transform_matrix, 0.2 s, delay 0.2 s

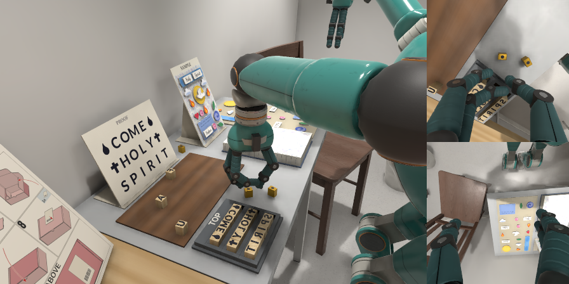R 327 -216 1043, 0 0 -100, 0 100 0, 126, tips 0 -75 146, 12 74 147, -12 74 147. L 389 353 841, 1 0 -100, -78 -62 0, 7, tips 0 21 145, 12 -16 147, -12 11 130. Base. Camera 195 842 1223, 43 -77 -47, -88 -47 -4
right matrix: -1.000 0.000 0.002 0.327 0.000 1.000 -0.002 -0.216 -0.002 -0.002 -1.000 1.043; gripper: 0.126; thumb: 0.000 -0.075 0.146; index: 0.012 0.074 0.147; middle: -0.012 0.074 0.147
left matrix: 0.620 -0.785 0.005 0.389 -0.785 -0.620 0.000 0.353 0.003 -0.004 -1.000 0.841; gripper: 0.007; thumb: 0.000 0.021 0.145; index: 0.012 -0.016 0.147; middle: -0.012 0.011 0.130
base: 0.000 0.000 0.000

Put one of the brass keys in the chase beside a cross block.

right matrix: -1.000 0.000 0.001 0.328 0.000 1.000 -0.002 -0.216 -0.001 -0.002 -1.000 1.043
left matrix: 0.878 -0.479 0.002 0.399 -0.479 -0.878 0.003 0.325 0.001 -0.003 -1.000 0.826; index: 0.012 -0.017 0.147
